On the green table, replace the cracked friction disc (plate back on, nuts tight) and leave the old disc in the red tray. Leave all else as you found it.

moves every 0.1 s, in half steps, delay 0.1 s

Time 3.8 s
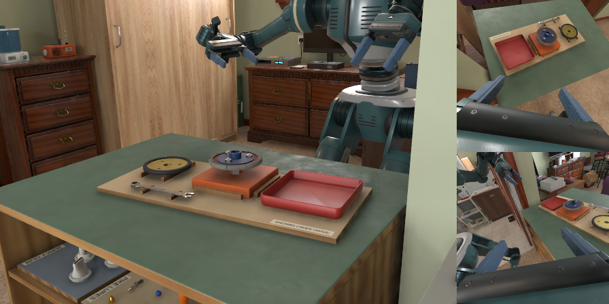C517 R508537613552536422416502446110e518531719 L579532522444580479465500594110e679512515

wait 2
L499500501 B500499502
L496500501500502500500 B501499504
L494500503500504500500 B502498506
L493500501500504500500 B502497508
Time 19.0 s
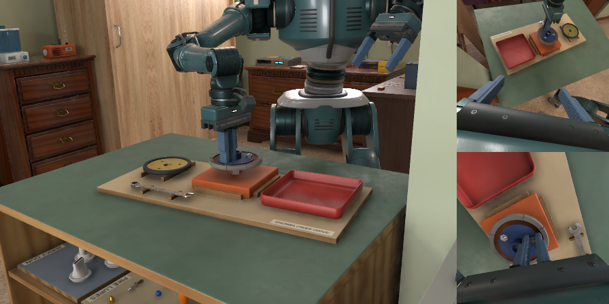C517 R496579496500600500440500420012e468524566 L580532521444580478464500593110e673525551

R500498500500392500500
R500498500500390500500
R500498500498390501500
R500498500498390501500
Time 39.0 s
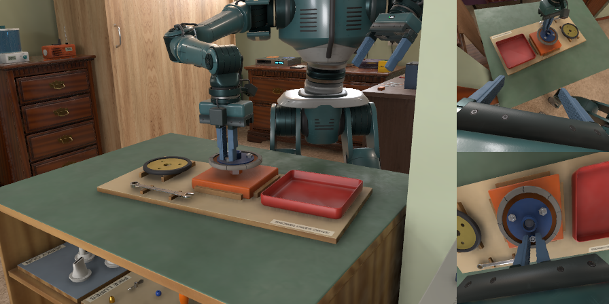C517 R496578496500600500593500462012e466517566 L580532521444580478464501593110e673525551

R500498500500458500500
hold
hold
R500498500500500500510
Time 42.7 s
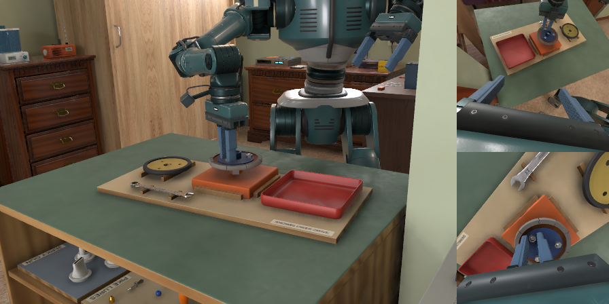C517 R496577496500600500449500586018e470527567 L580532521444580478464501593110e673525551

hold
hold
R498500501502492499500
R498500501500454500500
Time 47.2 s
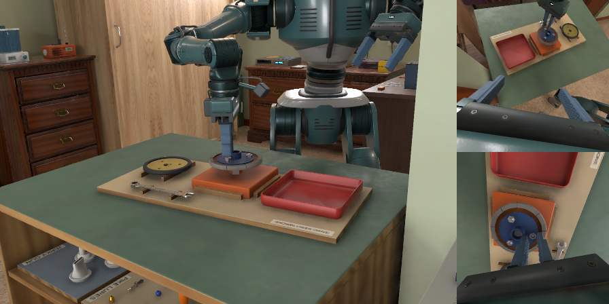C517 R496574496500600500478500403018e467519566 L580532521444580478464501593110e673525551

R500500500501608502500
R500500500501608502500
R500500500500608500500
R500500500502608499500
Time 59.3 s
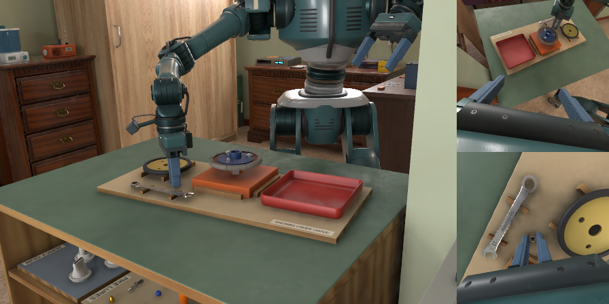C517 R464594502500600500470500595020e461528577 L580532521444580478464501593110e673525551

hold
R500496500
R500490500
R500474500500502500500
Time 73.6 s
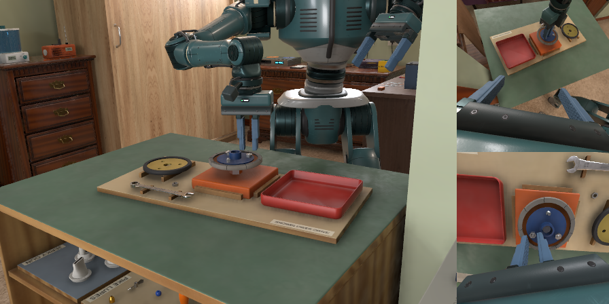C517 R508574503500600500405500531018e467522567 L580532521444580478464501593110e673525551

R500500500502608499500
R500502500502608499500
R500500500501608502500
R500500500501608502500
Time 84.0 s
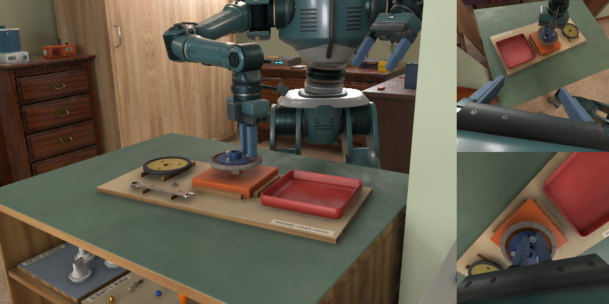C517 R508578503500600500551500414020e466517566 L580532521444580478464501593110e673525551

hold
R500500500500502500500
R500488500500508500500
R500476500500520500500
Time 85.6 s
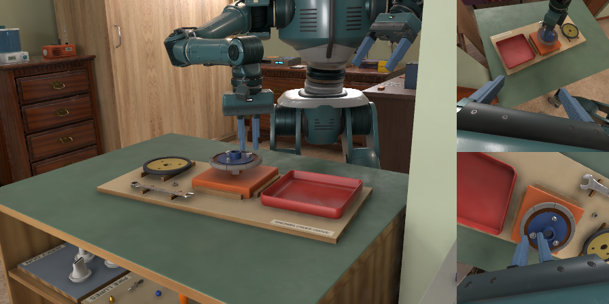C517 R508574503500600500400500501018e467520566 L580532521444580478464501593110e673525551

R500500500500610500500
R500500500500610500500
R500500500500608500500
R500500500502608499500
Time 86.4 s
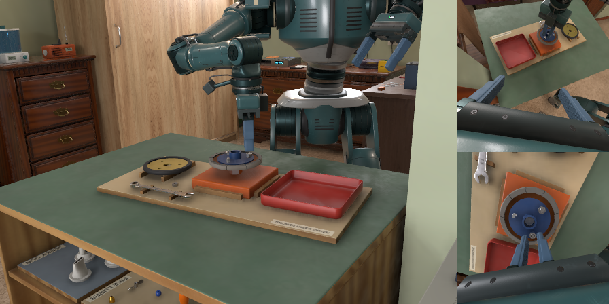C517 R508574503500600500507500600018e468525567 L580532521444580478464501593110e673525551

R498514501500570500500
R500524500500536500500
R500518500500514500500
hold
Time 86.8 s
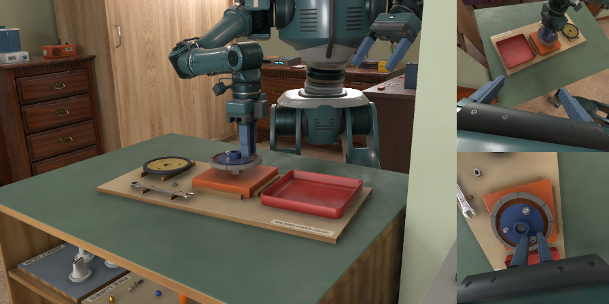C517 R508577503500600500549500587018e469528568 L580532521444580478464501593110e673525551

R500500500
R500500500500500500489
hold
hold
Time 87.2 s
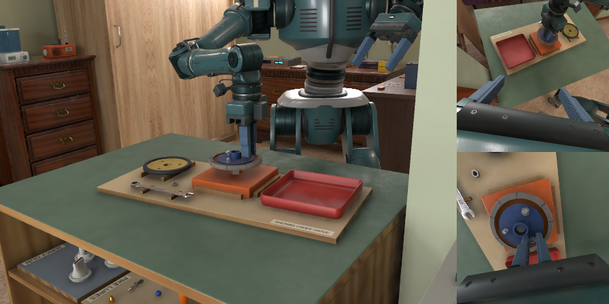C517 R507578503500600500550500587013e469529568 L580532521444580478464501593110e673525551

hold
R502500499500492500500
R502500499500452500500
R502500499500410500500
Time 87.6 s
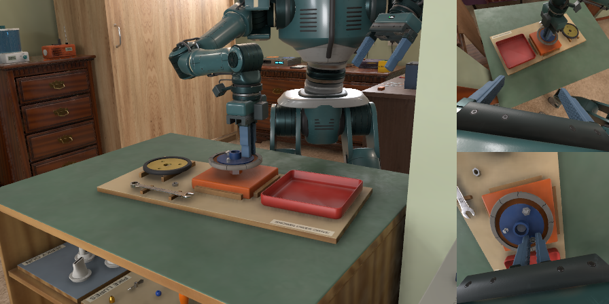C517 R507578503500600500544500590012e469529568 L580532521444580478464501593110e673525551

R502500499499392498500
R503498501499390498500
R503498501499388498500
R503498501500388500500
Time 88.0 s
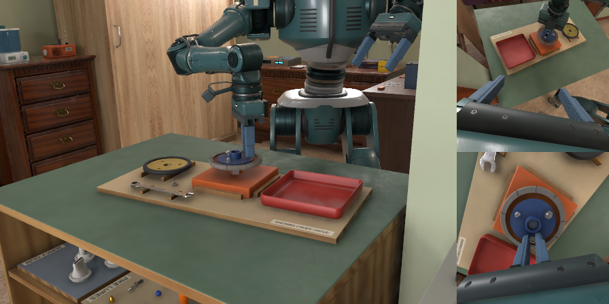C517 R507578503500600500467500594012e468526567 L580532521444580478464500593110e673525551

R501498502499388498500
R501498502499388498500
R501498502500388500500
R501498502498386501500
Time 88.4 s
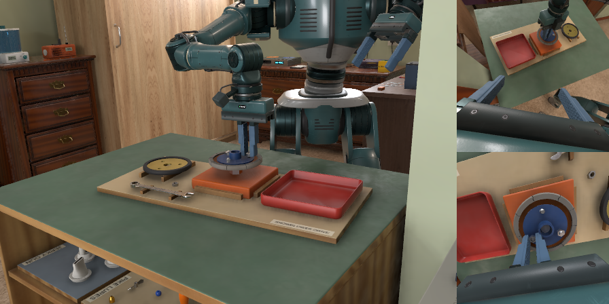C517 R508578503500600500408500539013e467523567 L580532521444580478464501593110e673525551

R500498500498386501500
R500498500500388500500
R500498500500388500500
R500498500499388498500
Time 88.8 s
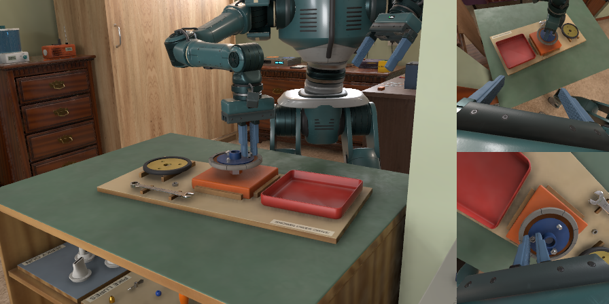C517 R508578503500600500410500457012e467521566 L580532521444580478464501593110e673525551

R500498500499388498500
R500498500500386500500
R500498500498388501500
R500498500497388499500
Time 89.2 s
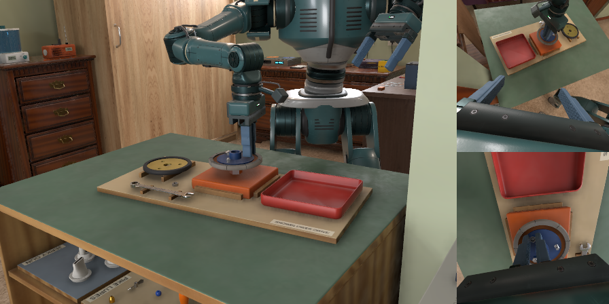C517 R508578503500600500472500404012e466519566 L580532521444580478464501593110e673525551

R500498500500388500500
R500498500500396500500
R500498500500434500500
R500498500500474500500
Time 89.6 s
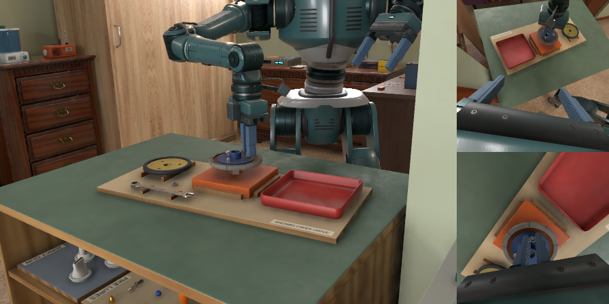C517 R508578503500600500546500411012e466517566 L580532521444580478464501593110e673525551

hold
hold
R500498500500502500510
R500498500500502500506
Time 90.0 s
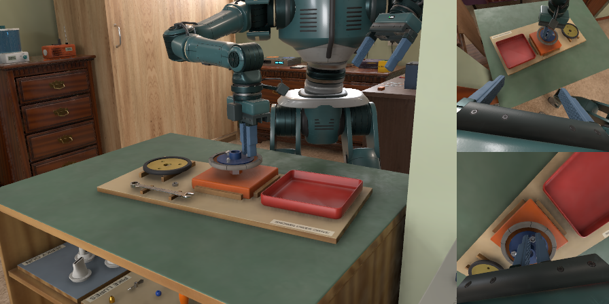C517 R508578503500600500551500414012e466517566 L580532521444580478464500593110e673525551

hold
hold
R500500500
R500488500500506500500
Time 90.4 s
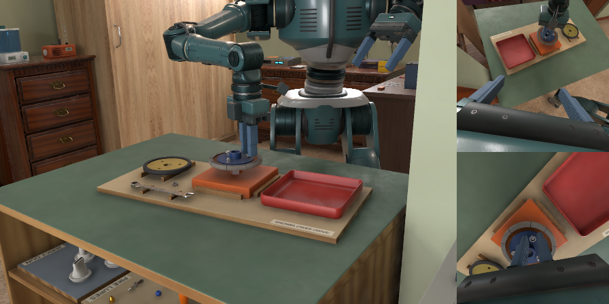C517 R508577503500600500550500413018e466516566 L580532521444580478464501593110e673525551

R500478500500520500500
R500482500500556500500
R500494500500590500500
R500500500500604500500
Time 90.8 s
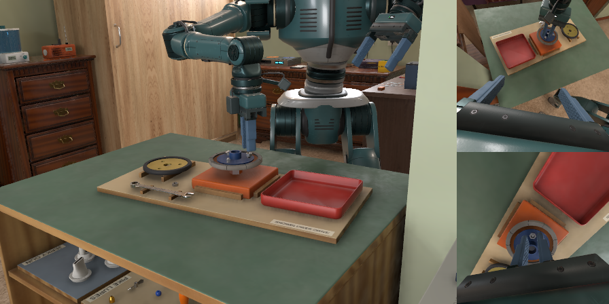C517 R508574503500600500523500403018e466516566 L580532521444580478464501593110e673525551

R500502500500608500500
R501502502502608499500
R500500500502608499500
R500500500501608502500
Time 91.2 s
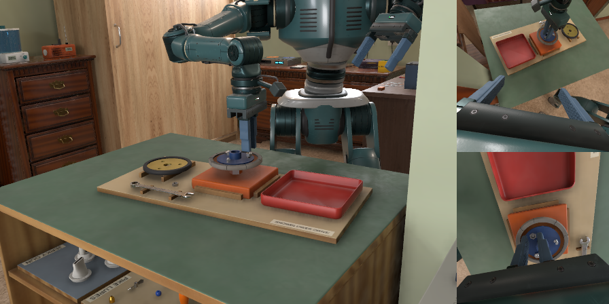C517 R508574503500600500446500416018e466517566 L580532521444580478464501593110e673525551

R500500500501608502500
R500500500500608500500
R500500500500608500500
R500500500502608499500
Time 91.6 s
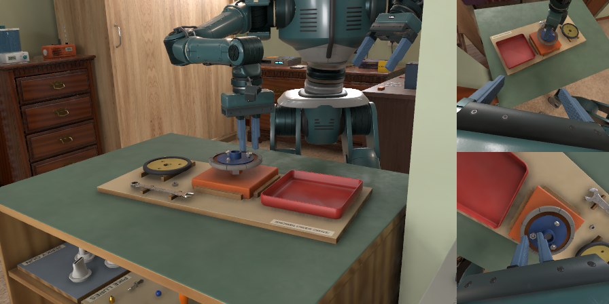C517 R508574503500600500402500481018e466519566 L580532521444580478464501593110e673525551

R500500500502608499500
R500500500500610500500
R500500500501608502500
R500500500503608501500
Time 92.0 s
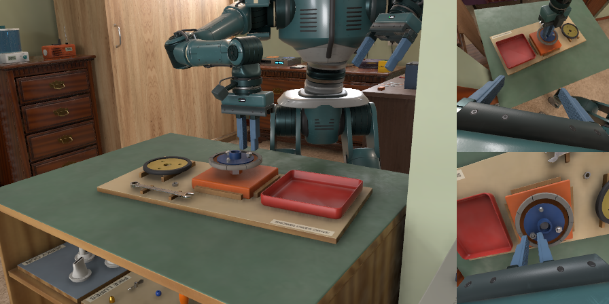C517 R508574503500600500419500558018e467522567 L580532521444580478464501593110e673525551

R500500500500608500500
R500502500500608500500
R498502501502608499500
R500500500503610501500
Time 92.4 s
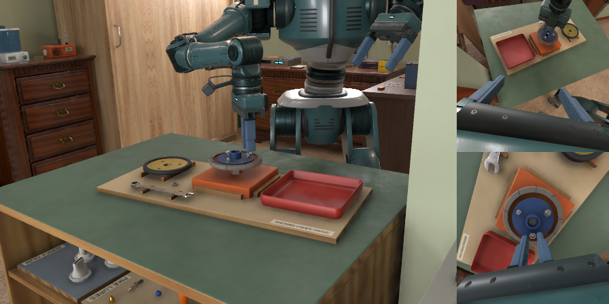C517 R508574503500600500486500599018e468524567 L580532521444580478464501593110e673525551

R500502500501602502500
R500512500500570500500
R500522500500536500500
R501518502500514500500
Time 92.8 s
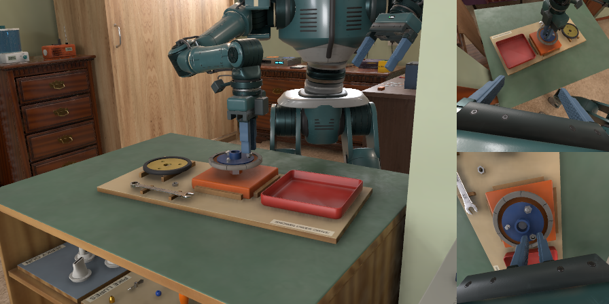C517 R508576503500600500547500588018e469527568 L580532521444580478464501593110e673525551

R500506500
hold
R500500500500500500489
R500500500
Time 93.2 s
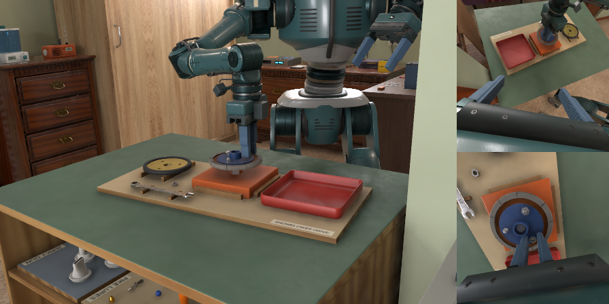C517 R508577503500600500550500587018e469528568 L580532521444580478464501593110e673525551

hold
hold
R500500500500492500500
R500500500500456500500
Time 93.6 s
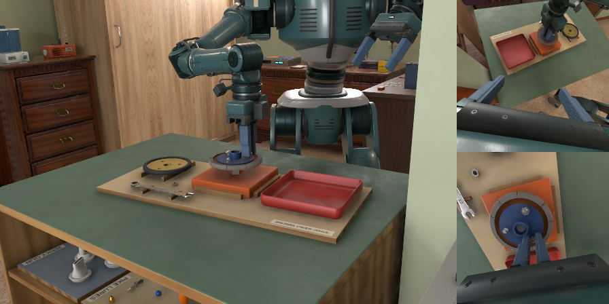C517 R508577503500600500549500587012e469528568 L580532521444580478464501593110e673525551

R500498500500416500500
R500498500500398500500
R500498500500394500500
R500498500500394500500
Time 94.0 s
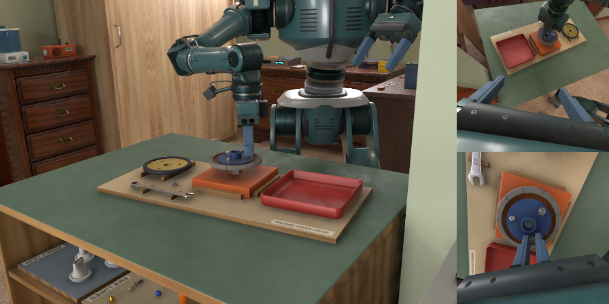C517 R508577503500600500491500600012e469526568 L580532521444580478464500593110e673525551

R501498502499394498500
R501496502497394499500
R501496502498394501500
R501496502500394500500
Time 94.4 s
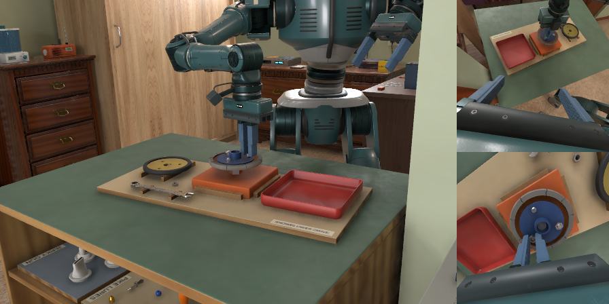C517 R508577503500600500422500563012e468524567 L580532521444580478464500593110e673525551

R501496502500394500500
R500496500500392500500
R500496500500394500500
R500496500499394498500
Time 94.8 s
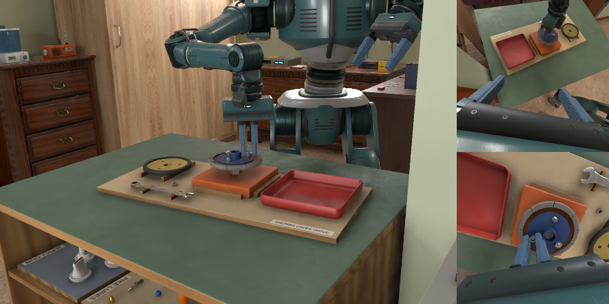C517 R508577503500600500401500489012e467521567 L580532521444580478464500593110e673525551

R500494500499394498500
R500494500497394499500
R500494500497394499500
R500494500498394501500
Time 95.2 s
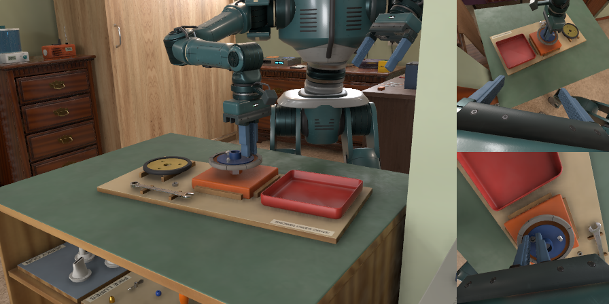C517 R508577503500600500438500422012e466519566 L580532521444580478464500593110e673525551

R500494500498392501500
R502494499500392500500
R502494499500394500500
R502492499498394501500
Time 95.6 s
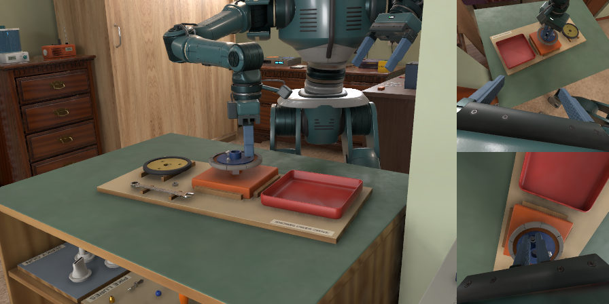C517 R508577503500600500513500401012e466517566 L580532521444580478464500593110e673525551

R502492499497394499500
R502492499499394498500
R502492499500394500500
R502492499498394501500
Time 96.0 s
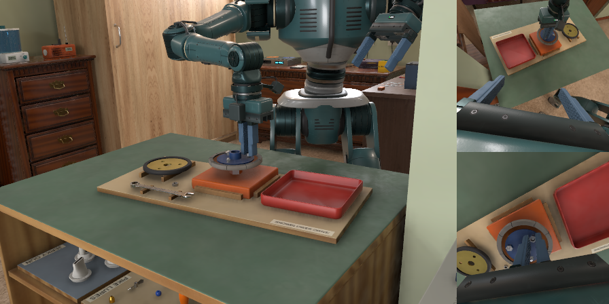C517 R508577503500600500579500439012e466516566 L580532521444580478464500593110e673525551

R502492499497400499500
R500498500500438500500
R499504503503478501500
R499502503500496500500
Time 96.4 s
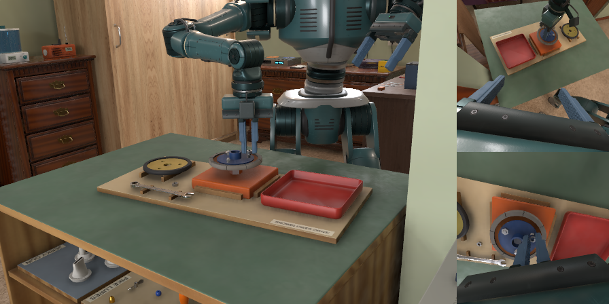C517 R508576503500600500600500492012e466514565 L580532521444580478464501593110e673525551

hold
hold
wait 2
R500502500
hold
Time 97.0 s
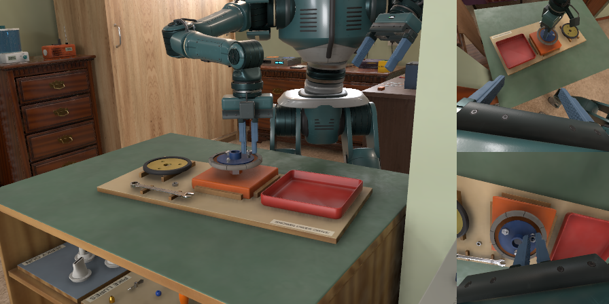C517 R508576503500600500600500492012e465514566 L580532521444580478464500593110e673525551

R500502500
hold
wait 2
R500494500
R500488500
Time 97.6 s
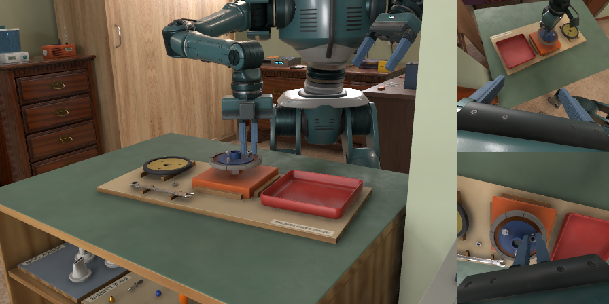C517 R508577503500600500600500492012e465514566 L580532521444580478464501593110e673525551

R500482500
R496480500500504500500
R482484501502514499500
R466492506502528499500
